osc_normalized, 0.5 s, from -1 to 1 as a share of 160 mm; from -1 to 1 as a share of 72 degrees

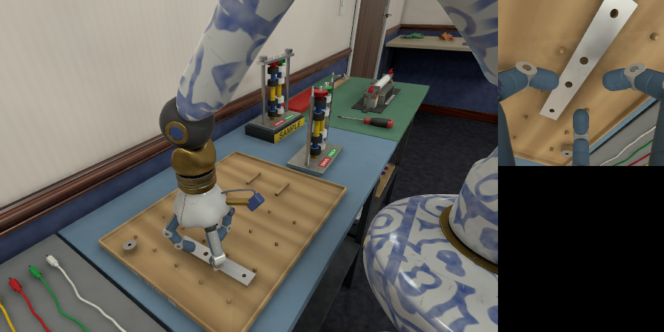R 462 197 821, -1 0 -100, -1 100 0, 47, tips 0 -32 132, 27 16 132, -27 16 133. Base. Camera 184 442 1220, 50 -69 -52, -82 -57 -4

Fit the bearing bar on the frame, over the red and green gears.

[-0.003, 0.004, -0.201, 0.000, 0.000, 0.000, 0.33, 0.000, 0.000, 0.000, 0.000, 0.000, 0.000, 0.000, 0.000, 0.000, 0.000, 0.000, 0.000]
